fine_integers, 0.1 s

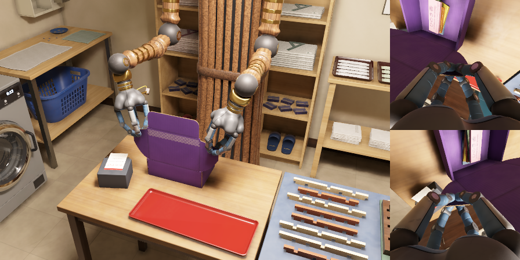R 623 -162 204, 20 34 -92, 81 47 35, 3, tips 0 -12 178, 12 -1 178, 0 11 179, -12 1 178. L 618 160 203, 21 -34 -92, -82 45 -35, 3, tips 0 11 178, 12 1 178, -1 -12 178, -13 -1 178. Base. Camera 1697 537 1026, -78 -32 -54, -38 92 0
62276,-16248,20417,14919,26782,6246,305,0,-1198,17833,1213,-148,17829,-42,1067,17892,-1248,52,17843,61754,15974,20288,-15155,26626,-6291,325,0,1113,17788,1165,86,17812,-56,-1172,17809,-1331,-96,17776,0,0,0

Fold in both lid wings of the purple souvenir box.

61396,-15903,20372,17102,25490,6209,0,0,-83,17199,-342,39,16876,41,-721,16846,314,-44,16870,60925,15664,20277,-17425,25257,-6140,0,0,29,17134,-496,-64,16776,43,490,16768,254,46,16806,4,1,1
